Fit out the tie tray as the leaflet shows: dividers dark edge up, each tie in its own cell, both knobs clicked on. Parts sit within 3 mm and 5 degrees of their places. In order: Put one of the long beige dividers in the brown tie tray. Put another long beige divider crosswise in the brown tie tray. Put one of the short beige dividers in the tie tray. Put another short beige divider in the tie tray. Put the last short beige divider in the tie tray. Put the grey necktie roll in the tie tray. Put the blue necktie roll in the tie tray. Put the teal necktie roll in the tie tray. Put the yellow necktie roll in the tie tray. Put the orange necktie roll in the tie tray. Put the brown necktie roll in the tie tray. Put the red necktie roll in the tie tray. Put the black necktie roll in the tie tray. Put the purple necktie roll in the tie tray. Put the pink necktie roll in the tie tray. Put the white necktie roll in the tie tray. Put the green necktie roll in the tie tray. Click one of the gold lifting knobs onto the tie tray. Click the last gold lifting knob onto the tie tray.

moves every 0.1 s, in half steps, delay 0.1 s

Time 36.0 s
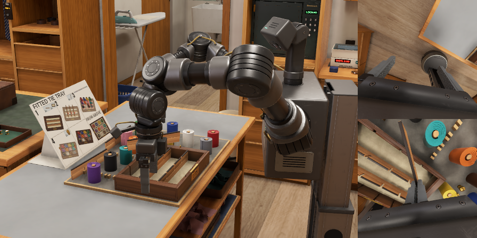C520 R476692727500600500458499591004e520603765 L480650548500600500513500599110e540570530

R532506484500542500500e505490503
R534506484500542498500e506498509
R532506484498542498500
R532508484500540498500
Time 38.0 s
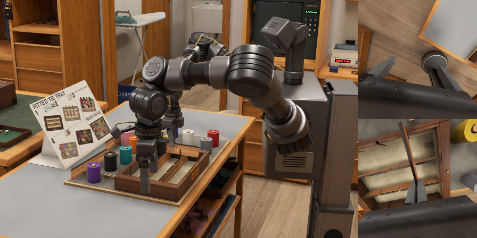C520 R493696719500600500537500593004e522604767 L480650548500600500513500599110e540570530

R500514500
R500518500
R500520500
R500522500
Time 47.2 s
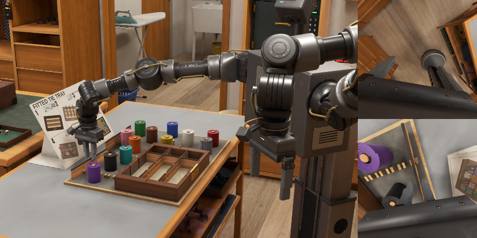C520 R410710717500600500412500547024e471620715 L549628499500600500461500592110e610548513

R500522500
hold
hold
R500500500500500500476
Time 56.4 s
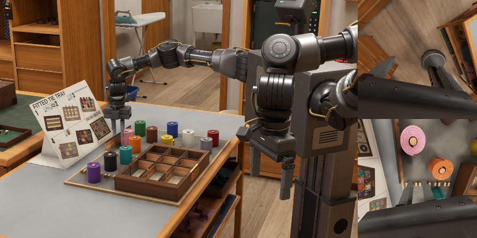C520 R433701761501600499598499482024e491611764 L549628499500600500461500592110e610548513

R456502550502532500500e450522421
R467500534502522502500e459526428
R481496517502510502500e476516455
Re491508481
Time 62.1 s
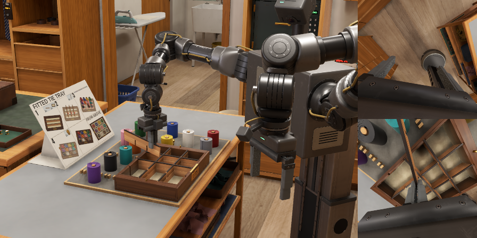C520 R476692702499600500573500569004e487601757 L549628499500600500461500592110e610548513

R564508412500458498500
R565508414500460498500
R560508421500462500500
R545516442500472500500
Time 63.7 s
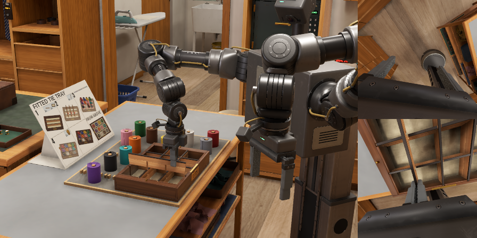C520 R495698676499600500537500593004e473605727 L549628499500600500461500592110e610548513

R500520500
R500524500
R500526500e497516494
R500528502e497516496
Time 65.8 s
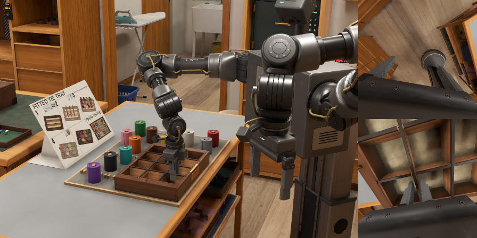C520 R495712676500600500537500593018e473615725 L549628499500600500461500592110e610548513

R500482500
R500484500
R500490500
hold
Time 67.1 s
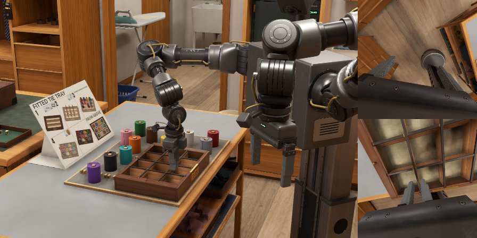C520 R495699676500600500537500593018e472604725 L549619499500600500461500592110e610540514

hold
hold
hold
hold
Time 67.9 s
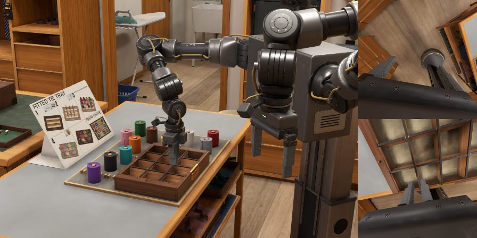C520 R495695676500600500537500593018e472600725 L549615499500600500461500592110e610535513

B500500467
R499500504 L497498505 B500500452
L495498507 B500500440
R501502506 L495498507 B500500433
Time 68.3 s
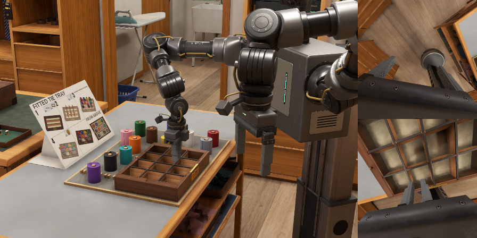C520 R498695685500600500545500589018e479600737 L536615504500600500469500595110e598535513

B500500430
B500500429
B500500433
B500500439
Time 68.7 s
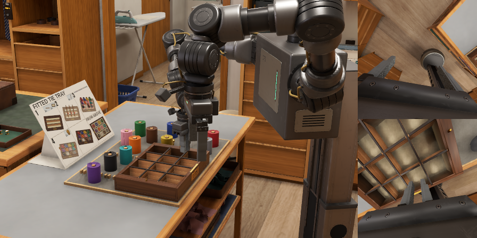C520 R507696708500600500562500578018e500600761 L506615523500600500490500599110e569535518

B500500450
B500500462
R500498498 L502500498 B500500477
L503500495
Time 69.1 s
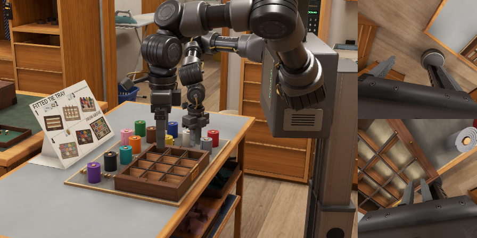C520 R517696722500600500574500568018e518600776 L488615540500600500505500600110e549535526

R499498494 L503500491
hold
hold
hold
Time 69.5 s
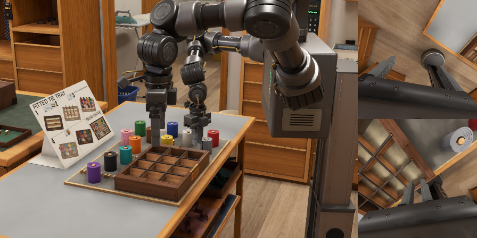C520 R518695723500600500575500566018e520600777 L487615540500600500507500600110e547535526

hold
R500500502
L502500500
hold
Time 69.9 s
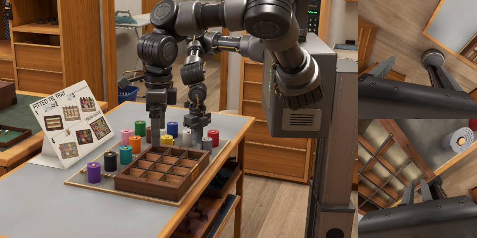C520 R518695723500600500575500566018e520600777 L487615541500600500507500600110e548535526

hold
hold
R505500515500498500540
R511502531500496500540
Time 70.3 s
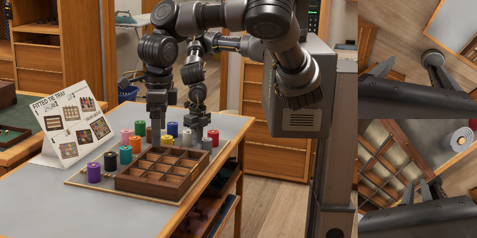C520 R518695723500600500575500567018e520600777 L487615540500600500507500600110e548535526

R522504557500492500540
R529504576500490500540
R533504590500488500536
R534506594500488500500
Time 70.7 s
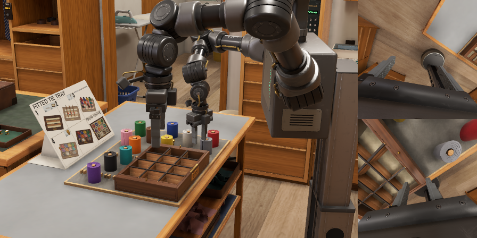C520 R522696733500600500571500570050e529600787 L487615540500600500507500600110e548535526

R532506592500488500500
R531506586500490500500e597492559
R523504567500492500500e578492544
R516502544500494500500
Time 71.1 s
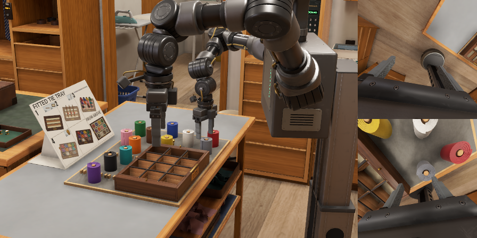C520 R528697752500600500565500576072e549600801 L487615541500600500507500600110e548535526

R508500521
hold
hold
R500500500
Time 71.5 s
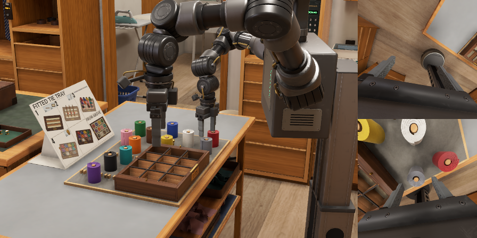C520 R530697758500600500563500577072e556600805 L487615541500600500507500600110e548535526

hold
hold
hold
R498510498
R497522496
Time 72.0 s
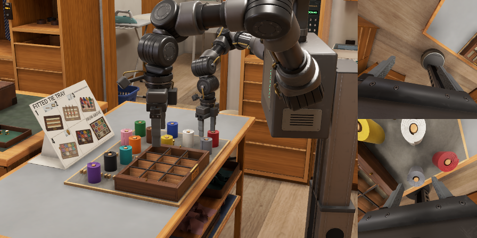C520 R530697758500600500563500577072e556600805 L487615541500600500507500600110e548535526

R498536498
R500544500
R500540500
R502528500
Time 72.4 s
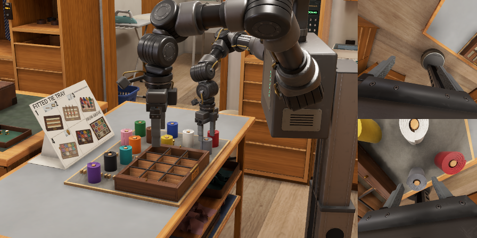C520 R530704757500600500563500577072e554603804 L487615540500600500507500600110e548535526

R502514500
R500506500
hold
R500500500500500500472
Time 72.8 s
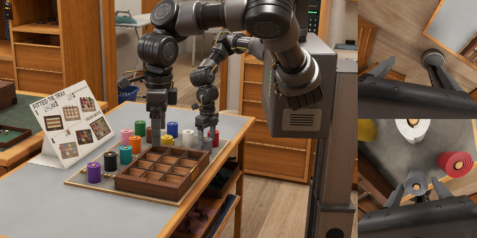C520 R530708757500600500563500577072e554606803 L487615541500600500507500600110e548535526

hold
hold
hold
hold
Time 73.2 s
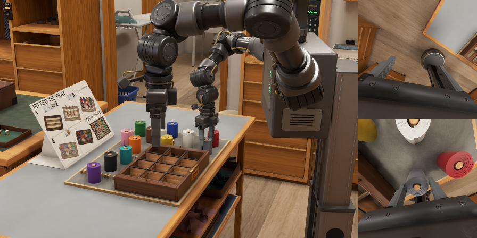C520 R530708757500600500563500577054e554606803 L487615541500600500507500600110e548535526

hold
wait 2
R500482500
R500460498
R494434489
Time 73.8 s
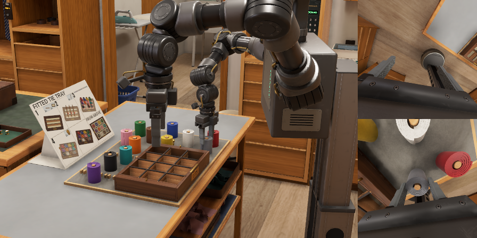C520 R530706757500600500563500577053e554605803 L487615541500600500507500600110e548535526

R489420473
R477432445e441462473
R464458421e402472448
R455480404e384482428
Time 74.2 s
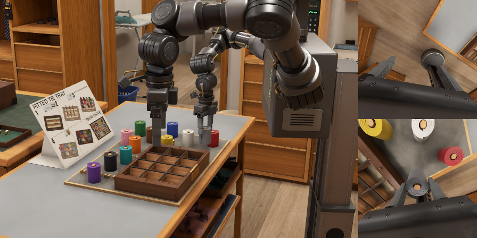C520 R527692750500600500564500577054e550598802 L487615541500600500507500600110e548535526

R454492398e387492418
R457496400
R462498405
R471498426
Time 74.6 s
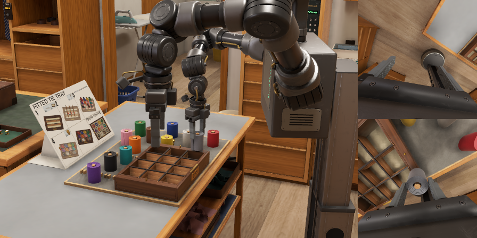C520 R518691730501600500563499577053e528596786 L486615540500600500507500600110e548535526

R479498449
R490498475
hold
R500500500
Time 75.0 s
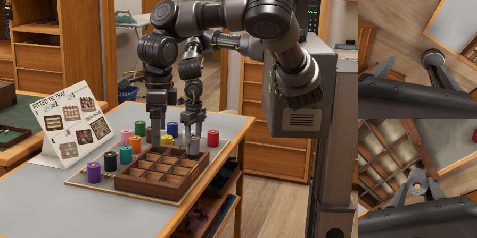C520 R514690720501600500564500577053e518596775 L487615540500600500507500600110e548535526

hold
hold
hold
R500518500
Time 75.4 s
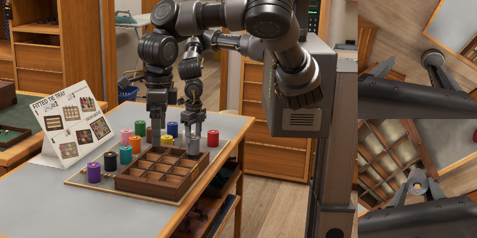C520 R514690721500600500563500577053e518596775 L487615541500600500507500600110e548535526

R500538502
R500554502
R498556500e496538490
R500548500
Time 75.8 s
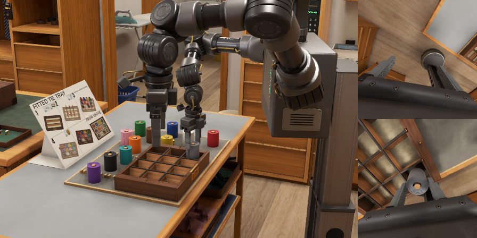C520 R514698721501600500563500577053e518602775 L487615541500600500507500600110e548535526

R502534500
R502516500
R502506500500500500511
hold
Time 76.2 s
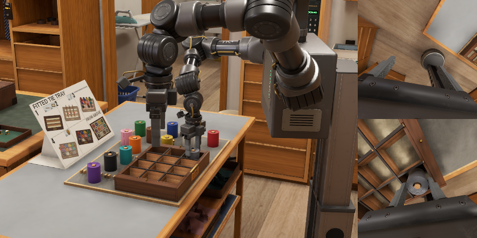C520 R514704721500600500563500577053e518607774 L487615540500600500507500600110e548535526

hold
hold
hold
hold
R500480500
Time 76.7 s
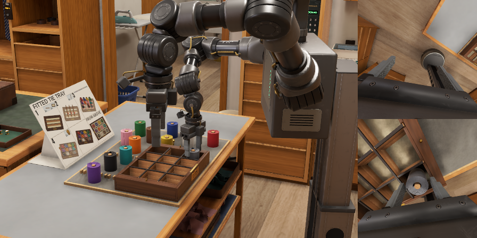C520 R514705721501600500563500577064e518607774 L487615541500600500507500600110e548535526

R498460502
R498448511
R494452525500500500507
R487470557
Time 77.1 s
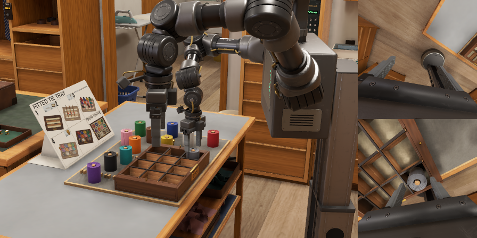C520 R514698721500600500563500577064e518602775 L487615540500600500507500600110e548535526

R478492589
R474504608e569488570
R473506614
R472504612
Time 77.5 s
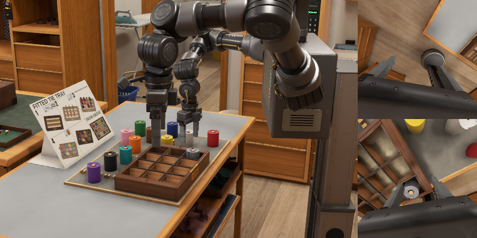C520 R510695737501600500563500577071e529598787 L487615540500600500507500600110e548535526

R472504612
R472502612
R472504610
R472504610
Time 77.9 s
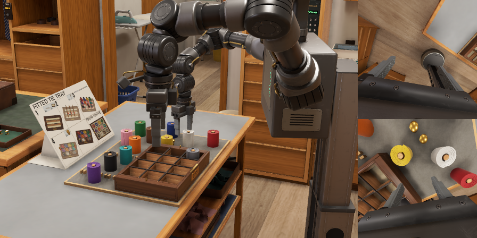C520 R504695759501600499563500577071e542597797 L487615540500600500507500600110e548535526

R472504612e527494516
R472504612
R472504610502500502500
R472504610
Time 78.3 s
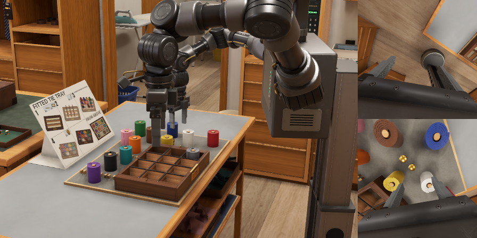C520 R499696782501600499563500577071e548597801 L487615541500600500507500600110e548535526

R474504608
R478502587
R484502562
R491502530
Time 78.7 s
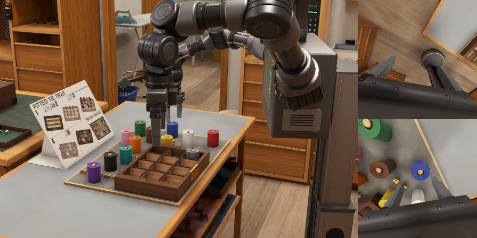C520 R493697803500600500563500577071e547598800 L487615541500600500507500600110e548535526

hold
hold
hold
hold
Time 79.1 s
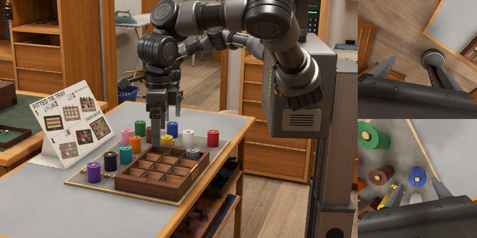C520 R492697807500600500563500577071e546599800 L487615540500600500507500600110e548535526

hold
R500510500
R502522498
R502536498
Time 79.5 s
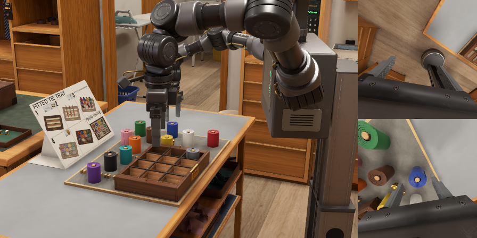C520 R492699807500600500563500577071e546599800 L487615541500600500507500600110e548535526

R500542500
R500540500
R500530500
R500516500
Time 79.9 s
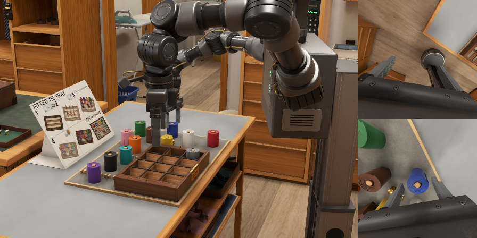C520 R492707806500600500563500577071e544603798 L487615541500600500507500600110e548535526

hold
hold
R502500500500500500472
hold
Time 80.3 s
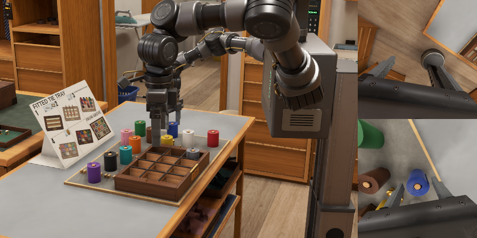C520 R492708806500600500563500577071e543605798 L487615540500600500507500600110e548535526

hold
R500500500
hold
hold
R500480500e504482501
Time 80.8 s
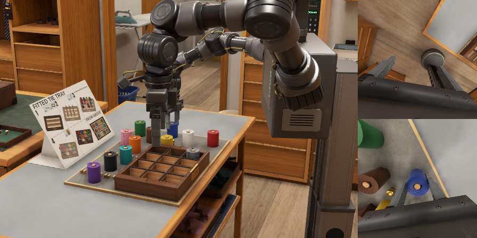C520 R492708806500600500563500577053e543605798 L487615541500600500507500600110e548535526

R500456498e507470507
R496424487e514454510
R493408471
R486416442
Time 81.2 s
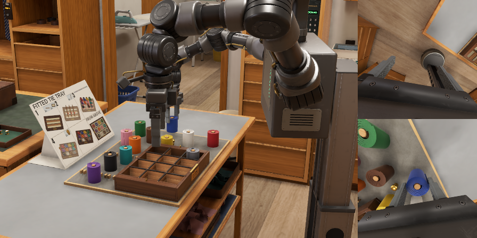C520 R492698805500600500563500577053e545599799 L487615541500600500507500600110e548535526

R477442415
R472472393
R469488388
R469498386
